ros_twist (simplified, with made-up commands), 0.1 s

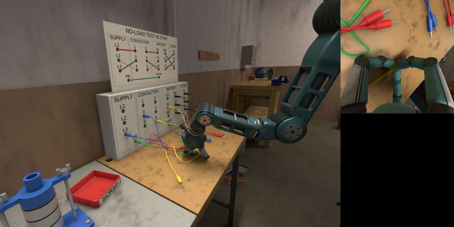R 462 62 5, -1 -52 -85, -87 -42 27, 10, tips 0 -14 136, 9 5 134, -13 8 135. Base. Camera 194 667 381, 55 -79 -27, -82 -57 -4

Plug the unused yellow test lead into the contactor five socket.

twist: {linear: {x: -0.003, y: -0.002, z: 0.021}, angular: {x: 0.00, y: 0.00, z: 0.00}}
gripper: {position: 0.000}
thumb: {thumb_x: 0.000, thumb_y: 0.016, thumb_z: -0.006}
index: {index_x: 0.000, index_y: 0.000, index_z: 0.000}
middle: {middle_x: 0.013, middle_y: -0.012, middle_z: -0.011}
cmd_vel: {linear: {x: 0.000, y: 0.000}, angular: {z: 0.00}}
